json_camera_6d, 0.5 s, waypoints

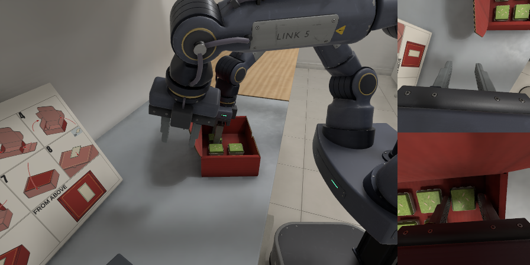R 56 11 825, -16 84 52, 0 -53 85, 51. L -39 10 490, -16 64 75, 98 19 5, 42. Base. Camera 468, -2 -85 -53
{"right": {"position": [0.056, 0.011, 0.825], "rotation": [-0.988, -0.131, -0.084, -0.002, -0.526, 0.850], "gripper": 0.051}, "left": {"position": [-0.039, 0.010, 0.490], "rotation": [0.105, -0.746, 0.658, 0.981, 0.185, 0.054], "gripper": 0.042}, "base": [0.000, 0.000, 0.000]}

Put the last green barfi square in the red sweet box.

{"right": {"position": [0.055, -0.042, 0.800], "rotation": [-0.988, -0.131, -0.084, -0.003, -0.526, 0.850], "gripper": 0.057}, "left": {"position": [-0.039, 0.010, 0.489], "rotation": [0.104, -0.746, 0.658, 0.981, 0.185, 0.054], "gripper": 0.042}, "base": [0.000, 0.000, 0.000]}
